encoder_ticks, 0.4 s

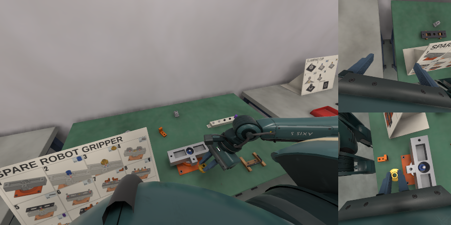R joints 65 87 -92 143 -95 54 -42, 240 -208 980, -2 45 -90, 100 6 0, 17. L joints 134 123 -108 120 -91 90 -17, 305 498 1113, 47 -15 -87, -29 -96 0, 110. Torso joints 491. Base. Head -17 43. Camera 108 -24 1425, 70 -22 -68, -29 -96 0
2783,3043,1003,3679,965,2662,1569,17,3567,3451,821,3415,1009,3073,1857,110,491,0,0,2048,1853,2537

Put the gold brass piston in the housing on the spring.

2811,2960,1059,3601,950,2668,1776,0,3567,3451,821,3415,1009,3073,1857,110,491,0,0,2048,1854,2537
